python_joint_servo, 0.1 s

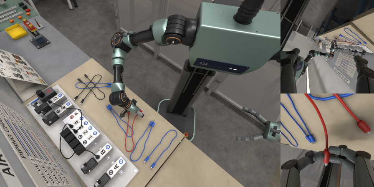R joints -24 58 108 -97 79 -47, 290 -336 889, -15 48 -86, -58 -75 -32, 7, tips 0 -14 128, 12 10 130, -12 10 130. L joints -14 51 116 -62 86 27, 302 187 1063, -23 -91 -35, 93 -10 -36, 126, tips 0 75 145, 12 -74 147, -12 -74 147. Torso joints 803. Base. Camera 670 -267 1780, -50 -10 -86, -23 97 2
right.servo_j([-0.426, 1.008, 1.893, -1.688, 1.373, -0.823])
right.gripper.move(0.007)
right.move_thumb(0.000, -0.014, 0.128)
right.move_index(0.012, 0.010, 0.130)
right.move_middle(-0.012, 0.010, 0.130)
left.servo_j([-0.244, 0.887, 2.023, -1.076, 1.497, 0.478])
left.gripper.move(0.126)
left.move_thumb(0.000, 0.075, 0.145)
left.move_index(0.012, -0.074, 0.147)
left.move_middle(-0.012, -0.074, 0.147)
torso.move(0.803)
base.move(0.000, 0.000, 0.000)

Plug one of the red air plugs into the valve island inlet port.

right.servo_j([-0.425, 1.056, 1.798, -1.472, 1.324, -0.698])
right.gripper.move(0.000)
right.move_thumb(0.000, -0.001, 0.121)
right.move_index(0.012, -0.001, 0.124)
right.move_middle(-0.012, -0.002, 0.124)
